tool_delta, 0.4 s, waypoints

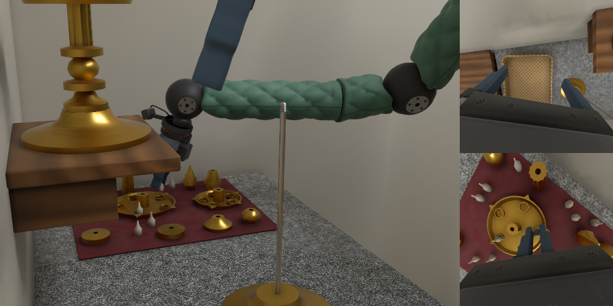R -162 393 1141, -33 94 11, 34 1 94, 14. L -13 50 410, -33 93 -13, -2 13 99, 110. Base. Camera 1205, 0 27 96, 100 0 0

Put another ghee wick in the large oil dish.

R498500506500500500498 L500500501 B500501500
